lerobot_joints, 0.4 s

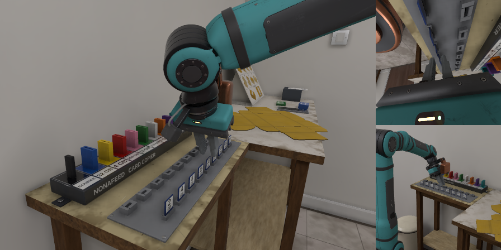R joints -15 -3 117 -30 76 115, 577 23 59, 0 -50 -87, 100 0 0, 15. Camera 415 482 258, 41 -87 -29, -90 -44 4
{"j1.pos": -14.7, "j2.pos": -3.3, "j3.pos": 117.3, "j4.pos": -29.9, "j5.pos": 76.0, "j6.pos": 114.8, "grip.pos": 14}

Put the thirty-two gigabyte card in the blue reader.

{"j1.pos": -14.6, "j2.pos": -2.9, "j3.pos": 118.0, "j4.pos": -30.0, "j5.pos": 75.1, "j6.pos": 115.2, "grip.pos": 14}
